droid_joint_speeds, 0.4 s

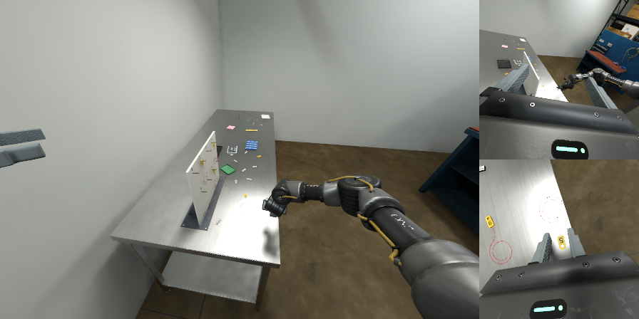R joints 71 27 -104 79 -53 -47 -21, 644 -269 36, 53 -23 -82, -40 -92 0, 32. L joints 37 75 19 138 -52 16 -56, 414 289 606, 62 -77 -12, -77 -63 11, 110. Torso joints 872. Base. Camera 137 -13 735, 81 -12 -58, -15 -99 0

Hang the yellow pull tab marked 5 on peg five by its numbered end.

[-0.03, -0.04, -0.10, -0.10, 0.16, 0.04, -0.07, 0.71, 0.01, 0.01, -0.02, 0.00, 0.01, 0.00, 0.01, 0.00, -0.002, 0.000, 0.000, 0.000]
